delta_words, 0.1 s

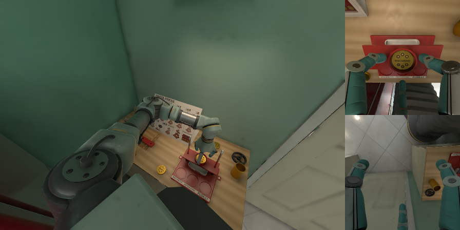R 466 405 -14, 0 100 0, -42 0 91, 142, tips 0 -82 147, 71 41 147, -71 41 147. L 169 601 364, 0 100 1, 100 0 -3, 78, tips 0 46 146, 40 -23 146, -42 -24 146. Base. Head 44 39. Camera 743, 0 64 77, 100 0 0

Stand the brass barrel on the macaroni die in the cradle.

R right 0 L right 32 up 56 away 22 ccw 2 open 1t500500500i500500500m500500500 B500500500
